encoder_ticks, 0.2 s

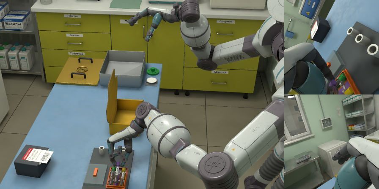R joints 59 34 -16 132 14 -102 89, 691 -232 470, 69 36 -63, 61 -76 23, 119, tips 21 -14 152, 30 130 154, 6 130 155. L joints 76 44 -77 105 23 -87 49, 737 246 69, 2 47 -88, -100 3 -1, 0, tips 22 -44 152, 24 -75 154, 9 -55 79. Torso joints 533. Base. Camera 511 1496 1247, 8 -83 -55, -100 -10 0
2721,2431,1861,3554,2206,885,3056,119,21,-14,152,30,130,154,6,130,155,2910,2554,1173,3238,2309,1057,2608,0,22,-44,152,24,-75,154,9,-55,79,533,0,0,2048

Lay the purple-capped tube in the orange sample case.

2722,2432,1861,3554,2206,884,3056,119,21,-14,152,30,130,154,6,130,155,2900,2551,1170,3231,2297,1065,2613,0,23,-53,149,26,-65,152,9,-55,79,533,0,0,2048
